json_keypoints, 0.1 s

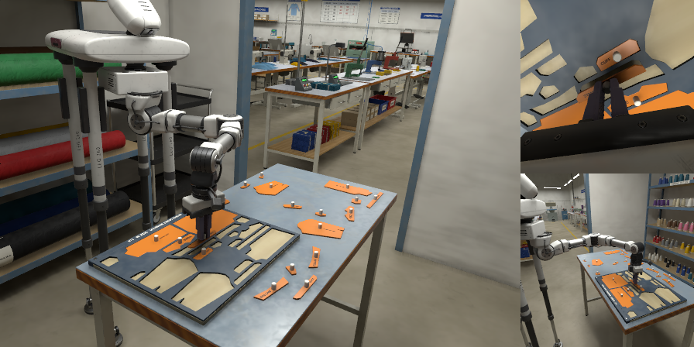R 807 -97 56, -1 0 -100, 5 -100 0, 11. Base. Camera 1651 -632 622, -71 61 -35, 64 77 6
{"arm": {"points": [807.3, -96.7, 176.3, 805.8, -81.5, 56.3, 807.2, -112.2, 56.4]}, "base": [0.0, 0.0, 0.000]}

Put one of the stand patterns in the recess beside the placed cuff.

{"arm": {"points": [807.7, -97.3, 161.3, 806.5, -87.7, 41.3, 807.4, -107.7, 41.4]}}
